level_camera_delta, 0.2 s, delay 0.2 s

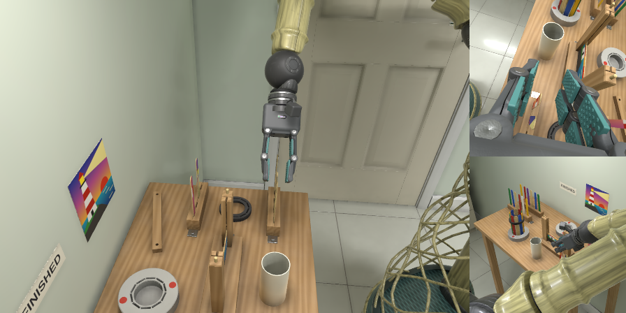R 94 503 613, -7 72 -69, -100 -1 10, 36. Base. Camera 691, 0 60 80, 100 0 0

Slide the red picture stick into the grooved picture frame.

R502529503497500499500 B500500500
